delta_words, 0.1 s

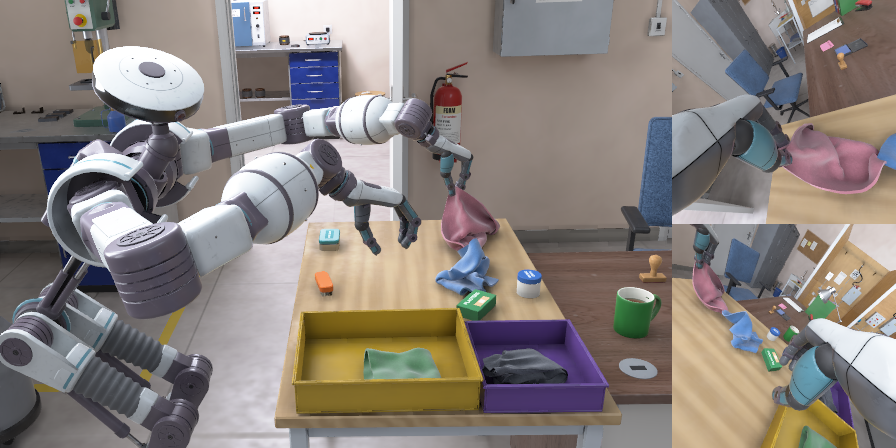R 97 562 1304, 20 98 5, 95 -21 23, 42, tips 21 27 153, 30 89 155, 6 89 154. L 326 615 1796, 5 100 2, -94 6 -34, 0, tips 21 -47 154, 31 -64 155, 6 -63 154. Base. Camera 757, -1 37 93, 100 3 0

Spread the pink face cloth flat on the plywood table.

R right 0t500500500i500500500m500500500 L left 3 up 5 near 1 ccw 2t504467486i498522490m501509495 B500500500
